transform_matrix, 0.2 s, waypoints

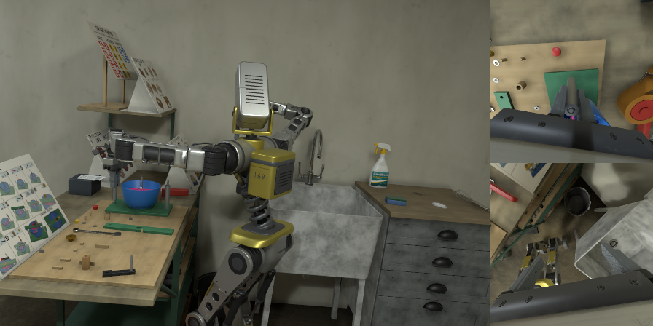R 308 -349 298, 0 0 -100, 0 -100 0, 110. L 559 229 117, 0 0 -100, 32 -95 0, 19. Base. Camera -757 1244 580, 54 -82 -20, -82 -56 9
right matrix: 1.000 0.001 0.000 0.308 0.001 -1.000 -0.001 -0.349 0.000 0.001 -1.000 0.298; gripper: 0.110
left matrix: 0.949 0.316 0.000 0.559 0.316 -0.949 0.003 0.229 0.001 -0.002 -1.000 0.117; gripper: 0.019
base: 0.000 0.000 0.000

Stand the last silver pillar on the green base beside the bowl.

right matrix: 1.000 0.001 -0.001 0.308 0.001 -1.000 -0.001 -0.349 -0.001 0.001 -1.000 0.298
left matrix: 0.949 0.317 0.001 0.559 0.317 -0.949 0.001 0.229 0.001 0.000 -1.000 0.097; gripper: 0.000
